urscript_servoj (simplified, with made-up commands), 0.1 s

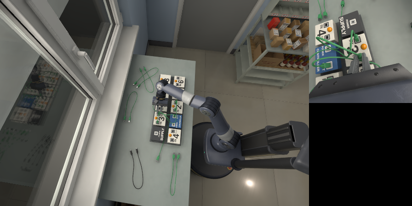R joints 27 48 50 33 99 -116, 580 -127 843, 1 60 -80, 100 0 1, 12. Torso joints 277. Base. Camera 559 245 1935, 5 -38 -93, -99 -13 -1
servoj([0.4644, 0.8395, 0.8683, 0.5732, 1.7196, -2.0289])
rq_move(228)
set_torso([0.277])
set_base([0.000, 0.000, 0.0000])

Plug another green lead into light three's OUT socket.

servoj([0.4605, 0.8486, 0.8890, 0.5598, 1.6946, -2.0381])
rq_move(255)
set_torso([0.276])
